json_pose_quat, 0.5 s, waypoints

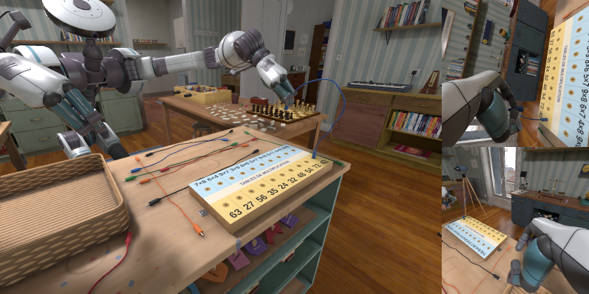R 763 -307 242, 0 48 -88, 100 -1 0, 11, tips 24 36 133, 26 81 135, 8 54 93. L 999 201 227, 51 36 -78, -63 77 -5, 0, tips 25 -44 133, 27 -70 135, 9 -56 78. Camera 1193 -467 372, -53 74 -41, 82 58 -2
{"right": {"position": [0.763, -0.307, 0.242], "rotation": [0.176, -0.687, -0.683, -0.177], "gripper": 0.011, "thumb": [0.024, 0.036, 0.133], "index": [0.026, 0.081, 0.135], "middle": [0.008, 0.054, 0.093]}, "left": {"position": [0.999, 0.201, 0.227], "rotation": [0.317, -0.325, 0.887, 0.086], "gripper": 0.000, "thumb": [0.025, -0.044, 0.133], "index": [0.027, -0.070, 0.135], "middle": [0.009, -0.056, 0.078]}}

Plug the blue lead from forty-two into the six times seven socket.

{"right": {"position": [0.762, -0.307, 0.242], "index": [0.026, 0.080, 0.135]}, "left": {"position": [0.995, 0.186, 0.097], "rotation": [0.410, -0.303, 0.855, 0.100], "thumb": [0.025, -0.054, 0.128], "index": [0.029, -0.061, 0.131]}}
